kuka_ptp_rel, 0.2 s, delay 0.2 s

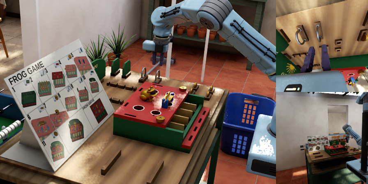R joints -15 51 -53 83 -116 -80 66, 625 -144 113, 0 0 -100, -100 -4 0, 20. Torso joints 532. Camera 147 1438 730, 31 -85 -42, -93 -36 5

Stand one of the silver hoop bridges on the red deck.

PTP_REL {A1 0.02, A2 0.05, A3 0.04, A4 0.04, A5 0.01, A6 0.11, A7 -0.08}
